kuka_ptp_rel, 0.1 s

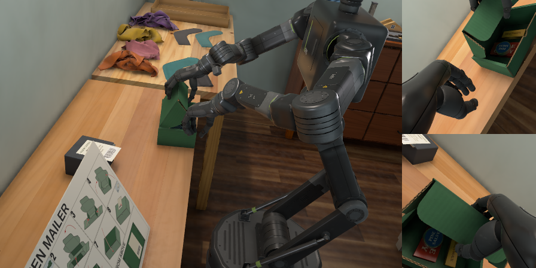R joints 48 19 -65 106 13 -86 61, 483 -8 942, 13 1 -99, 99 11 13, 58, tips 15 12 124, 21 84 125, 4 84 125, -12 82 122, -28 82 109. L joints 77 66 -103 126 37 -43 53, 401 199 937, 6 -3 -100, -88 47 -7, 13, tips 15 -33 124, 21 -61 125, 4 -61 125, -12 -61 122, -27 -64 109. Torso joints 374. Base. Camera 413 1236 1580, -2 -85 -53, -99 -6 13

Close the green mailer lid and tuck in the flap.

R: PTP_REL {A1 -2.22, A2 0.94, A3 -1.74, A4 1.14, A5 -6.25, A6 2.24, A7 2.46}
R: GRIP(39.4)
R: SET_thumb({thumb_x -0.5, thumb_y 1.0, thumb_z 0.1})
R: SET_index({index_x 0.0, index_y -1.1, index_z 0.0})
L: PTP_REL {A1 0.00, A2 0.04, A3 -0.01, A4 -0.02, A5 0.02, A6 0.06, A7 -0.04}
L: GRIP(12.9)
